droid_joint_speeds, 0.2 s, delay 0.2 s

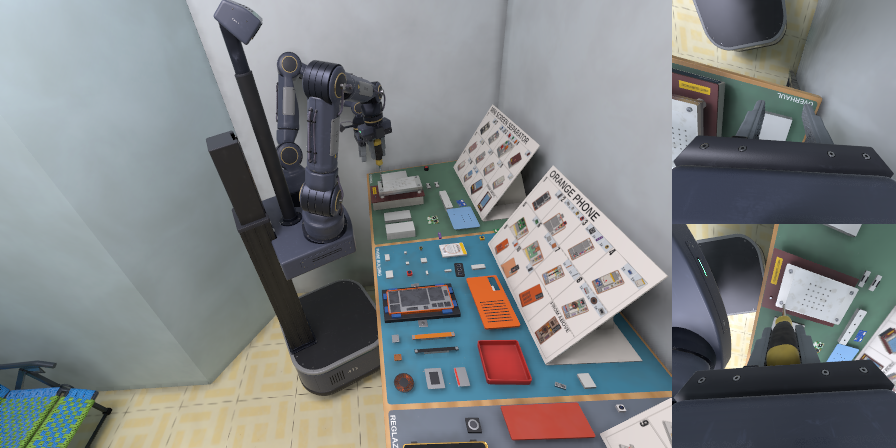R joints -48 19 -11 106 -14 67 135, 351 -36 237, 1 0 -100, 100 -4 1, 29. L joints -3 21 6 113 -25 57 10, 384 194 134, -9 -1 -100, 25 97 -3, 48. Torso joints 498. Base. Camera -142 -1081 766, 21 79 -57, 91 -37 -19

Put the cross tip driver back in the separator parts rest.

[0.68, -0.19, 0.07, 0.29, -0.14, -1.20, -1.85, 1.00, -0.09, 0.57, 0.11, -1.01, 0.68, 0.70, 1.11, 0.56, -0.004, 0.000, 0.000, 0.00]
